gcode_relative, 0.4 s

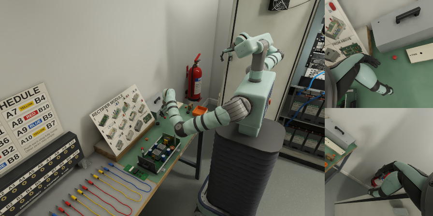R 296 -408 370, 0 0 -100, 98 -18 0, 39, tips 13 14 105, 20 64 106, 5 65 105. L 521 86 99, -29 -38 -88, -82 -37 43, 68, tips 13 1 104, 20 -79 105, 6 -79 105. Base. Camera -122 1123 995, 46 -68 -57, -85 -53 -4

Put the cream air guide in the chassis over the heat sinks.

T2 G91 G1 X27.3 Y-101.7 Z-18.8 A4.9 B-14.2 C-14.7 S68.0
